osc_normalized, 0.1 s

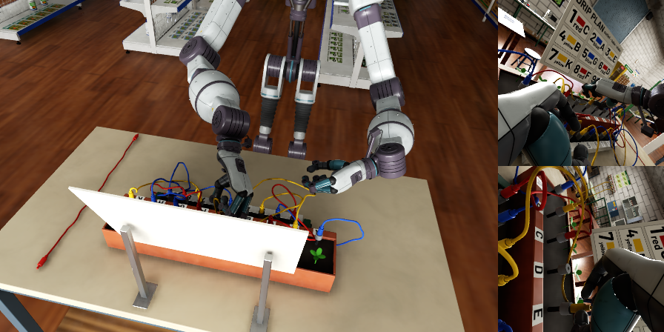R 993 -73 133, 48 -36 -80, 67 73 8, 10, tips 24 36 134, 26 79 135, 9 54 99. L 804 131 158, -20 -93 -31, -98 21 1, 13, tips 24 -35 133, 26 -81 136, 9 -54 92. Base. Camera 1589 101 861, -74 -13 -66, -21 98 4

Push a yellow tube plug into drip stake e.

[-0.022, 0.010, 0.022, 0.000, 0.000, 0.000, 0.87, 0.000, 0.000, 0.000, 0.000, 0.000, 0.000, 0.000, 0.000, 0.000, 0.000, 0.000, 0.000, 0.000, 0.000, 0.000, 0.79, 0.000, 0.000, 0.000, 0.000, 0.000, 0.000, 0.000, 0.000, 0.000, 0.000, 0.000, 0.000]
